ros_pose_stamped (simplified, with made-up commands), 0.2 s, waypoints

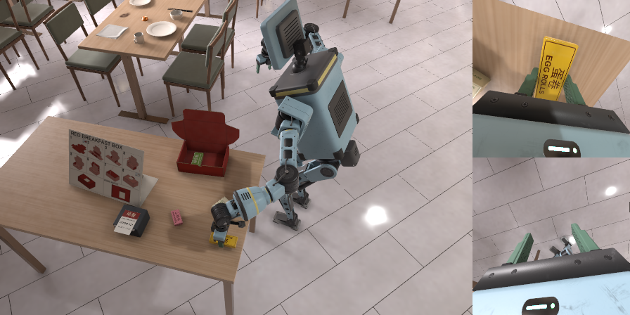R 443 -297 154, 15 -12 -98, -56 -83 2, 76. L 111 811 40, 0 1 -100, -26 96 1, 48. Base. Camera -282 1401 1410, 31 -58 -76, -88 -48 0
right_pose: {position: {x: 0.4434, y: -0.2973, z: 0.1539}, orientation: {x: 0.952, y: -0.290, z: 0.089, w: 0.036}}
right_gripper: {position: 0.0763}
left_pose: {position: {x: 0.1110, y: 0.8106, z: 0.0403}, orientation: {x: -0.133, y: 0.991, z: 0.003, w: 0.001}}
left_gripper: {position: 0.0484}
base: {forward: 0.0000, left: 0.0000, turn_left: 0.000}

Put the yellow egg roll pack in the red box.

right_pose: {position: {x: 0.4434, y: -0.2974, z: 0.1539}, orientation: {x: 0.952, y: -0.290, z: 0.089, w: 0.035}}
left_pose: {position: {x: 0.1111, y: 0.8106, z: 0.0593}, orientation: {x: -0.133, y: 0.991, z: 0.003, w: 0.001}}
left_gripper: {position: 0.0399}
